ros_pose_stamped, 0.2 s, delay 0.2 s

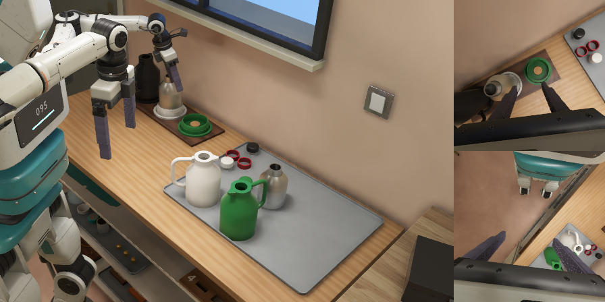R 371 -34 435, 0 0 -100, 0 100 0, 128. L 261 687 204, 21 18 -96, 62 -78 -1, 66. Base. Camera 837 -930 1107, -18 80 -58, 97 25 5
right_pose: {position: {x: 0.3707, y: -0.0338, z: 0.4348}, orientation: {x: 0.000, y: 1.000, z: 0.000, w: 0.000}}
right_gripper: {position: 0.1280}
left_pose: {position: {x: 0.2605, y: 0.6867, z: 0.2038}, orientation: {x: -0.935, y: -0.326, z: -0.129, w: 0.050}}
left_gripper: {position: 0.0656}
base: {forward: 0.0000, left: 0.0000, turn_left: 0.000}

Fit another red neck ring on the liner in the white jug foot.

right_pose: {position: {x: 0.3708, y: -0.0337, z: 0.4346}, orientation: {x: 0.000, y: 1.000, z: 0.000, w: 0.000}}
left_pose: {position: {x: 0.3450, y: 0.6321, z: 0.1683}, orientation: {x: -0.959, y: -0.253, z: -0.121, w: 0.035}}
